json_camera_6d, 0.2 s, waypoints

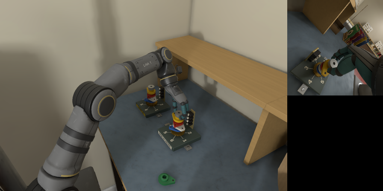R 133 67 729, 5 83 55, 46 47 -75, 27, tips 12 19 105, 20 58 105, 5 59 106. Base. Camera 584, -4 -83 -55
{"arm": {"position": [0.133, 0.067, 0.729], "rotation": [0.885, -0.291, 0.364, 0.464, 0.472, -0.750], "gripper": 0.027, "thumb": [0.012, 0.019, 0.105], "index": [0.020, 0.058, 0.105], "middle": [0.005, 0.059, 0.106]}, "base": [0.000, 0.000, 0.000]}

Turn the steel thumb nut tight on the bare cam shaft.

{"arm": {"position": [0.132, 0.067, 0.728], "rotation": [0.521, -0.492, 0.698, 0.853, 0.257, -0.455], "gripper": 0.035, "thumb": [0.012, 0.015, 0.105], "index": [0.020, 0.063, 0.105], "middle": [0.005, 0.063, 0.106]}, "base": [-0.001, 0.000, 0.000]}
